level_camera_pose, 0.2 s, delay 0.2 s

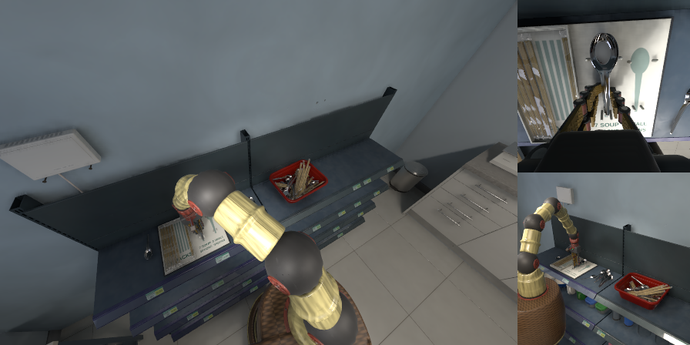R -329 921 403, -1 100 1, 89 0 46, 24. Base. Camera 956, 0 75 66, 100 0 0
R418730351499600501589500546024 B500500500

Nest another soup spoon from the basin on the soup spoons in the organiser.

R418731350500600500589500546011
